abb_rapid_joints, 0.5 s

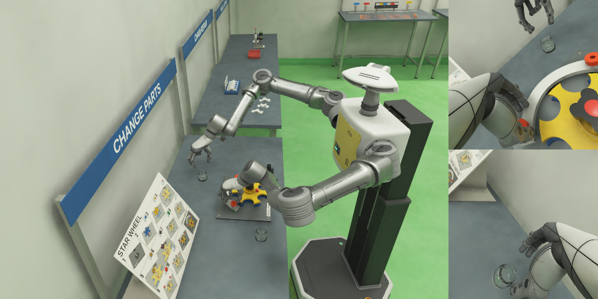R joints 85 61 -99 99 59 -39 62, 752 -232 106, 0 0 -100, 97 25 0, 59, tips 12 13 134, 25 89 135, 7 88 136, -11 43 71. L joints 81 44 -96 116 37 -58 86, 620 12 60, 0 0 -100, -92 39 0, 36, tips 14 -25 134, 25 -76 135, 7 -77 135, -11 -43 71. Torso joints 732. Base. Camera 696 1084 1070, -4 -83 -56, -100 8 -5
T_ROB_R: MoveAbsJ [85.1,60.8,-99.3,98.9,58.8,-39.1,61.6], vmax, fine, tool0;
T_ROB_R: g_MoveTo 59.0;
T_ROB_R: Set_thumb [12.5,13.2,133.9];
T_ROB_R: Set_index [25.4,88.6,135.4];
T_ROB_R: Set_middle [6.9,88.4,135.6];
T_ROB_R: Set_ring [-10.9,43.0,71.2];
T_ROB_L: MoveAbsJ [80.6,44.0,-96.1,115.7,37.2,-58.0,86.3], vmax, fine, tool0;
T_ROB_L: g_MoveTo 35.6;
T_ROB_L: Set_thumb [14.4,-24.8,133.7];
T_ROB_L: Set_index [25.4,-76.4,135.2];
T_ROB_L: Set_middle [6.7,-76.8,134.9];
T_ROB_L: Set_ring [-10.7,-43.3,70.9];
Set_torso [731.9];
Set_base [0.0,0.0,0.0];

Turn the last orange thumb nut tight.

T_ROB_R: MoveAbsJ [85.0,60.7,-99.3,98.8,58.8,-39.0,61.5], vmax, fine, tool0;
T_ROB_R: g_MoveTo 59.1;
T_ROB_R: Set_thumb [12.3,12.8,133.9];
T_ROB_R: Set_index [25.4,88.7,135.4];
T_ROB_R: Set_ring [-11.0,43.6,70.8];
T_ROB_L: MoveAbsJ [80.3,45.3,-95.9,113.2,38.3,-58.0,87.1], vmax, fine, tool0;
T_ROB_L: g_MoveTo 24.9;
T_ROB_L: Set_thumb [14.7,-25.1,134.4];
T_ROB_L: Set_index [25.4,-76.2,135.1];
T_ROB_L: Set_middle [6.0,-76.9,134.5];
T_ROB_L: Set_ring [-10.6,-43.2,70.4];
Set_base [0.0,0.1,0.0];
